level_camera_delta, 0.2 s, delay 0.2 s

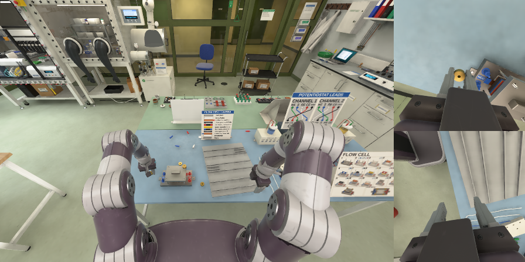R 311 695 313, 0 100 1, -1 -1 100, 64. L -301 796 436, -1 100 1, 97 0 24, 25. Base. Camera 868, 0 69 72, 100 0 0

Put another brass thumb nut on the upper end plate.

R500500500 L536465485500409499495 B500500500
